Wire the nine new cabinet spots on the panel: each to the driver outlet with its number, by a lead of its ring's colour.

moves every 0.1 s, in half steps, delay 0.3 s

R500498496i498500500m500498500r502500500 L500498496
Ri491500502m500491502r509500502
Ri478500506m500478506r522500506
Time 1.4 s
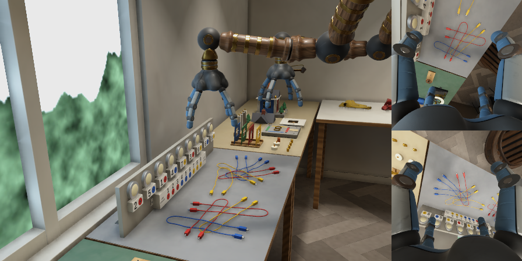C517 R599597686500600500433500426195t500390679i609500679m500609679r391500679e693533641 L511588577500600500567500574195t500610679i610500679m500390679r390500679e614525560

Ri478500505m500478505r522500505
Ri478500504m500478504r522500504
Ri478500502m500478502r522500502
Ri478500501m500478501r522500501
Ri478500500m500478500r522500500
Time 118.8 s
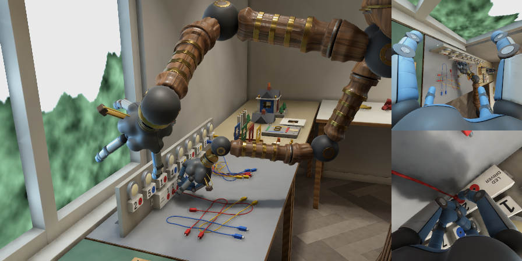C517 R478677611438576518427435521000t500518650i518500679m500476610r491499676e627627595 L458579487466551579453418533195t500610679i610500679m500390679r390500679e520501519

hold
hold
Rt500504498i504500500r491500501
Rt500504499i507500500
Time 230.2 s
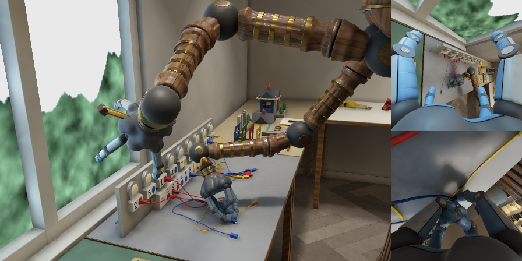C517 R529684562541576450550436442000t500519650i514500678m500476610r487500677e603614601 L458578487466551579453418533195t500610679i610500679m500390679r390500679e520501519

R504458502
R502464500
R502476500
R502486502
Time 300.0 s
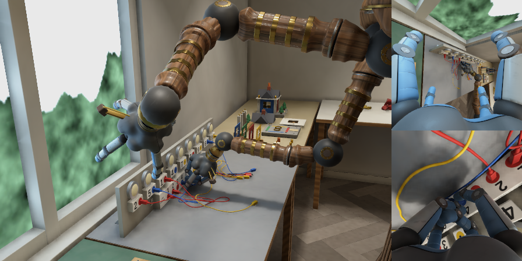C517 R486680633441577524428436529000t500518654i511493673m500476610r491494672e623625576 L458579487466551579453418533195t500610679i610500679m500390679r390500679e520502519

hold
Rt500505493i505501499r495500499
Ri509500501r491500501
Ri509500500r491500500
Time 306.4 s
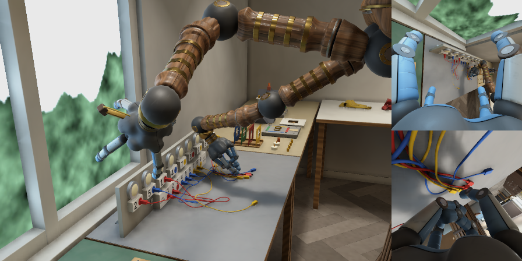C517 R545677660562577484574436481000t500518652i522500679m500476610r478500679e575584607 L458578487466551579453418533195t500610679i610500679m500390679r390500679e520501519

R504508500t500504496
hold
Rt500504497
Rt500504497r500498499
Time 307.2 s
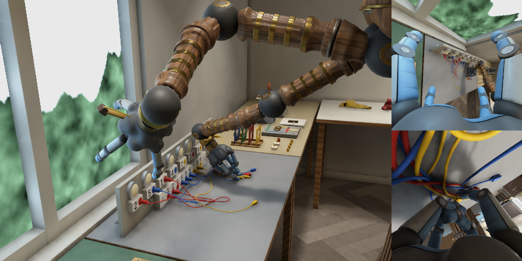C517 R545684659562577484574436482000t500518653i522502679m500476610r478500678e577585613 L458578487466551579453418533195t500610679i610500679m500390679r390500679e520501519

Ri485499492
Rt500505493i484499491
Ri483499490
Ri484499490
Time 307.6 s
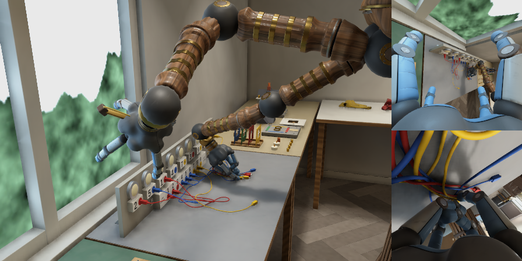C517 R545684659562577484574436482000t500518653i513501677m500477610r483501679e577585613 L458578487466551579453418533195t500610679i610500679m500390679r390500679e520501519

Rt500504496r508498496
Ri486500491
Rt500504497
Rt500504497
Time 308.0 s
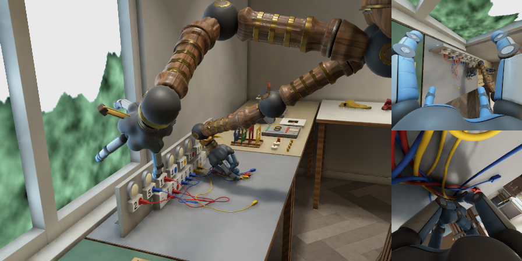C517 R545684659562577484574436482000t500519650i510500676m500476610r482501679e577585613 L458578487466551579453418533195t500610679i610500679m500390679r390500679e520501519

hold
R506498498
R506490498
R506482498
R504468498
R504458500
R504462498
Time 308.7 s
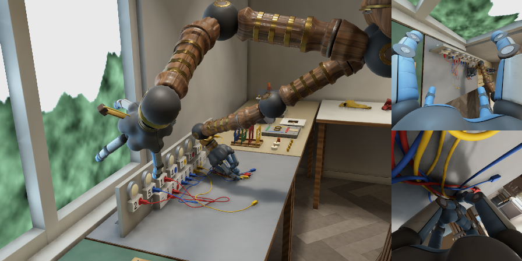C517 R545683659562577484574436482000t500518652i509499676m500476610r481501679e577585612 L458578487466551579453418533195t500610679i610500679m500390679r390500679e520501519

R504474498
R504486500
hold
hold
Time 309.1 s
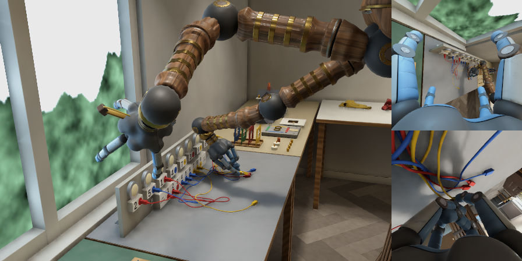C517 R545676659562577484575436482000t500518652i509499676m500476610r481501679e576586605 L458578487466551579453418533195t500610679i610500679m500390679r390500679e520501519

hold
Rt500504497i490501495r509499499
Rt500504497i482502487r519499489
Ri483502488
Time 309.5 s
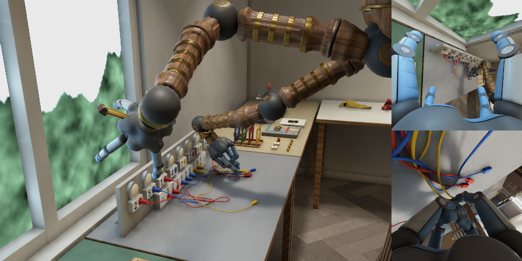C517 R545674659562577484574436482000t500518652i509499676m500476610r481501679e576586605 L458578487466551579453418533195t500610679i610500679m500390679r390500679e520501519

Rt500505493
Ri482502487
Rt500505493i483501488
Rr518499490
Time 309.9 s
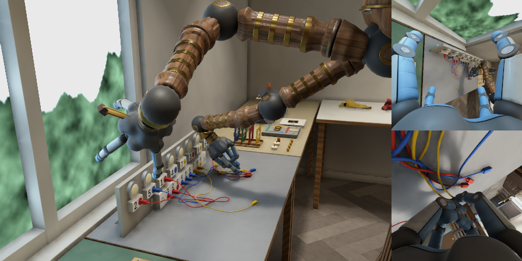C517 R545674659562577484574436482000t500517654i509499676m500477610r482501679e576586605 L458578487466551579453418533195t500610679i610500679m500390679r390500679e520501519

hold
hold
R502478500500494500500
R500462502500484500500
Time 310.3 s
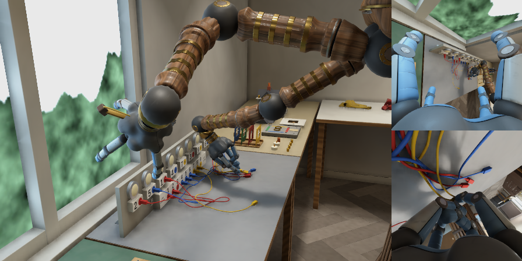C517 R545674659562577484574436482000t500519650i508499675m500476610r482501679e576586605 L458578487466551579453418533195t500610679i610500679m500390679r390500679e520501519

R494472504500466500500
R490490508500452500500e501506470
R486496510502444500500e505514460
R484496511502442500500e513522456
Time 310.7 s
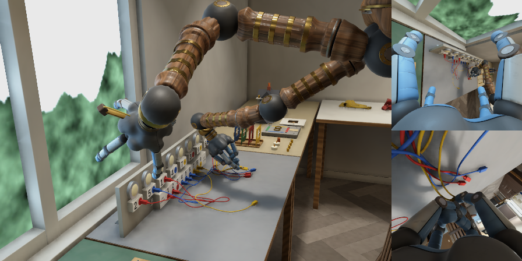C517 R544669660563577490576436489000t500518651i508499675m500475609r482501679e575586601 L458578487466551579453418533195t500610679i610500679m500390679r390500679e520501519

R488498510500442498500e522528455
R490498510500442500500
R490498512502442500500
R490498512502444500500
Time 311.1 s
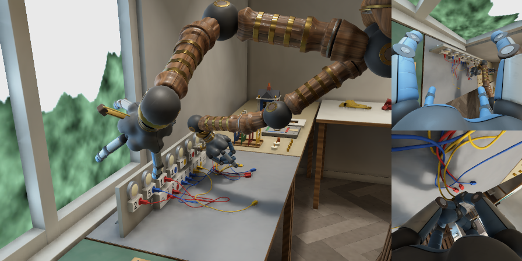C517 R541669663562577517574436521000t500518650i508499675m500476610r482501679e578590590 L458578487466551579453418533195t500610679i610500679m500390679r390500679e520501519

R490498512500444500500
R490498514500442500500
R490498514502442500500e557544468
R492498514502444500500e561544474
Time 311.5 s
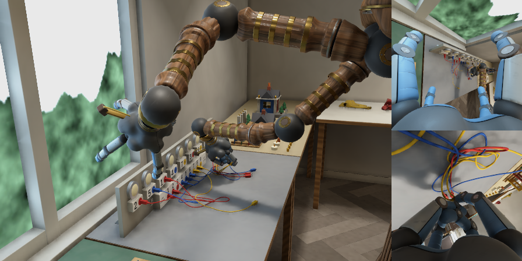C517 R537668666548577542558436551000t500518650i508499675m500476610r482501679e587600578 L458578487466551579453418533195t500610679i610500679m500390679r390500679e520501519

R492498514500444500500e565546484
R493498516500442500500
R493498518500442500500
R491498518500444502500
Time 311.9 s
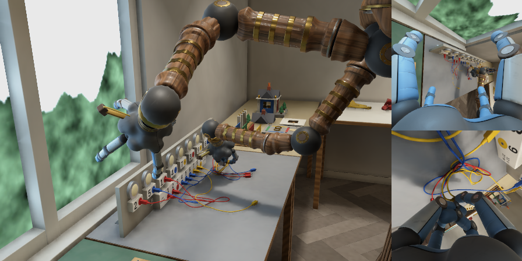C517 R534668669529576558534435568000t500518651i508499675m500476610r482501679e601611571 L458578487466551579453418533195t500610679i610500679m500390679r390500679e520501519

R491498518500444502500
R493500520500442500500
R493500522500442500500
R493498522500444502500
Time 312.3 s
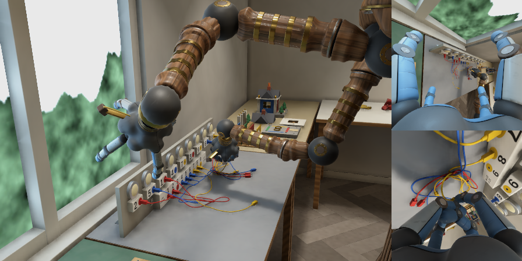C517 R530668673498576564497435576000t500518650i508499675m500476610r482501679e617621572 L458578487466551579453418533195t500610679i610500679m500390679r390500679e520501519

R491498522498444502500
R491500522498442500500
R491500522498442502500
R491500524498442502500
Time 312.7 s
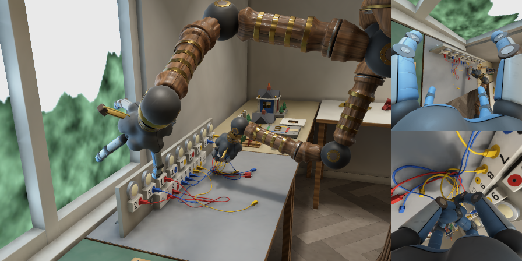C517 R527667677474576559468435569000t500518650i508499675m500476610r482501679e633629580 L458578487466551579453418533195t500610679i610500679m500390679r390500679e520501519

R491500526500442502500e481494521
R487504524498446502500
R477524523498460500500
R469544523500476500500
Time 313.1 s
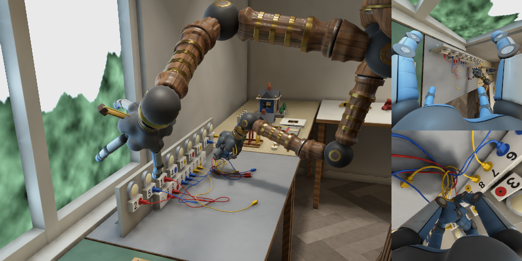C517 R523667682449577539438436545000t500518651i508499675m500476609r482501679e638631588 L458578487466551579453418533195t500610679i610500679m500390679r390500679e520501519

R475544515500488502500
R490530506
R500516502
R502508500
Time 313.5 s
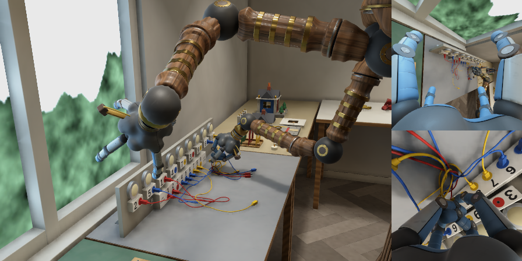C517 R516674686440577524429436528000t500518650i508499675m500476610r482501679e629628591 L458579487466551579453418533195t500610679i610500679m500390679r390500679e520501519

R502504500
R500502500
hold
hold
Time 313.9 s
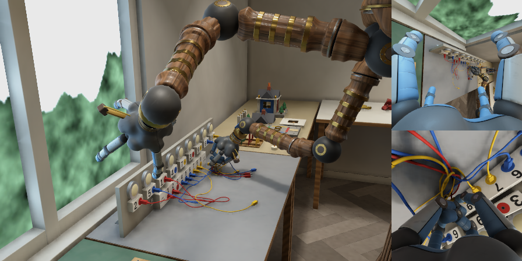C517 R515677686440576524429435527000t500518650i508499675m500476610r482501679e628628592 L458578487466551579453418533195t500610679i610500679m500390679r390500679e520501519

hold
R494500498502518504500
R484502493504534508500
R478502497502524506500
R476500505
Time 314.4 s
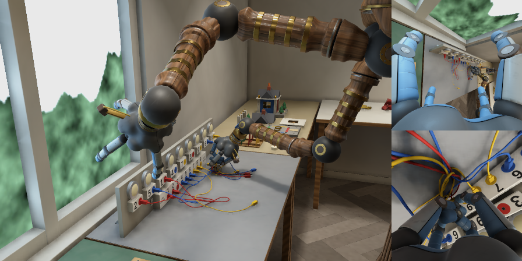C517 R515678686440576524429435527000t500518651i508499675m500475609r482501679e628628592 L458578487466551579453418533195t500610679i610500679m500390679r390500679e520501519

R480498509500502500500
R484498507
R488498506
R490500504
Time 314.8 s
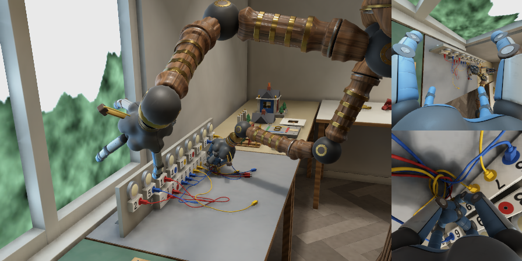C517 R510678687442574534437432538000t500518650i508499675m500476610r482501679e626627589 L458578487466551579453418533195t500610679i610500679m500390679r390500679e520501519

R490498506
R490498506
R492500504
hold
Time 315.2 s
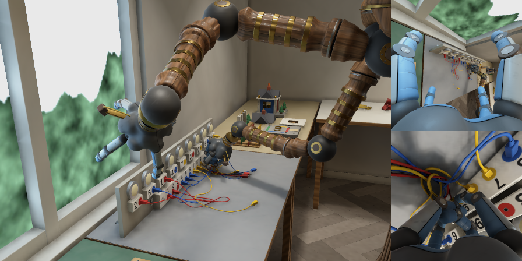C517 R507678688442574534436433538000t500518650i508498674m500476610r481500679e622625590 L458578487466551579453418533195t500610679i610500679m500390679r390500679e520501519

hold
hold
hold
Rt500505495i507500501r496503499
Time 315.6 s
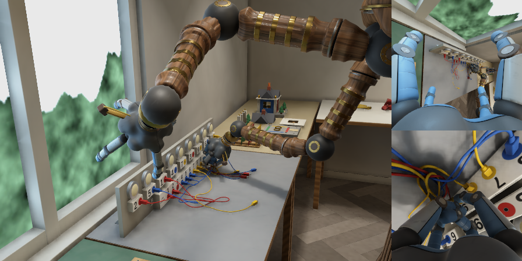C517 R506678689442574534436433538000t500518651i507496673m500475609r481498679e620624590 L458578487466551579453418533195t500610679i610500679m500390679r390500679e520501519

Rt500505494i509500501r491505500
Ri509500501r491506500
Rt500505495i509500500r494504500
Rt500504496i510501501r501499500
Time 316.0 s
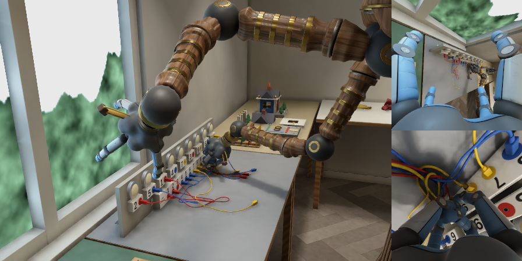C517 R506678689442574535436433538000t500518650i507496673m500476610r480498679e620624590 L458578487466551579453418533195t500610679i610500679m500390679r390500679e520501519

Ri512501503r505497500
Rt500504497i516500506r505497500
Ri519498508
Rt500504497i516496507r502499500
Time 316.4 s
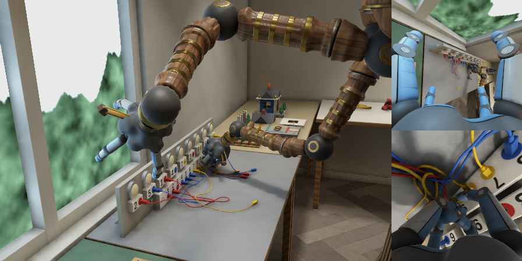C517 R505678689442574534437433538000t500519650i518498673m500476610r473503679e620624590 L458578487466551579453418533195t500610679i610500679m500390679r390500679e520501519

Rt500504498i512494506
Ri509492505
Ri505490504
R500506496500498498500t500505493i503489503
